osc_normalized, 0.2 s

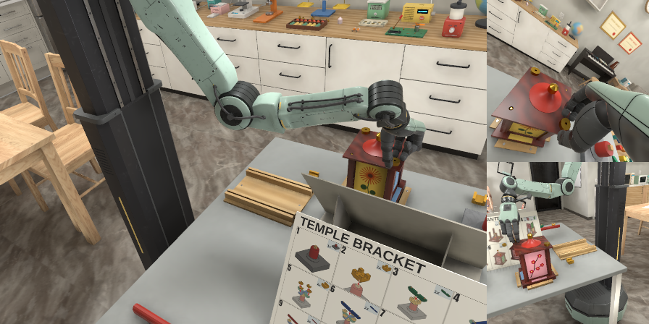R 628 231 200, 1 -1 -100, 31 95 0, 31, tips 19 32 148, 31 81 150, 8 82 149, -13 49 79. Base. Camera 744 -626 824, -47 65 -60, 85 51 -11

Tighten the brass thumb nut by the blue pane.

[0.006, 0.000, -0.004, 0.000, -0.004, 0.459, 0.46, 0.000, 0.000, 0.000, 0.000, 0.000, 0.000, 0.000, 0.000, 0.000, 0.000, 0.000, 0.000, 0.000, 0.000, 0.000]
